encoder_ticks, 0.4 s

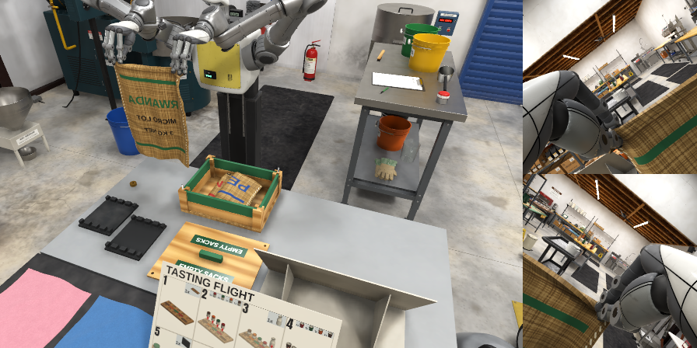R joints 124 64 -99 123 44 -70 101, 714 -89 531, 57 2 -82, 82 2 57, 0, tips 18 45 134, 25 50 134, 7 56 137, -12 51 132. L joints 142 67 -125 125 39 -52 110, 711 129 530, 58 -4 -82, -81 6 -58, 0, tips 17 -43 134, 26 -57 136, 6 -52 136, -12 -52 132. Torso joints 716. Base. Camera 1617 712 918, -76 -25 -60, -33 94 2
3454,2771,925,3450,2548,1249,3202,0,18,45,134,25,50,134,7,56,137,-12,51,132,3661,2812,621,3469,2495,1452,3302,0,17,-43,134,26,-57,136,6,-52,136,-12,-52,132,716,0,0,2048

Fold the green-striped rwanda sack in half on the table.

3456,2772,926,3448,2551,1250,3198,0,24,90,106,17,26,120,5,38,127,-12,52,132,3663,2814,621,3472,2496,1450,3302,0,24,-89,106,18,-28,121,5,-37,127,-12,-52,132,716,0,0,2048
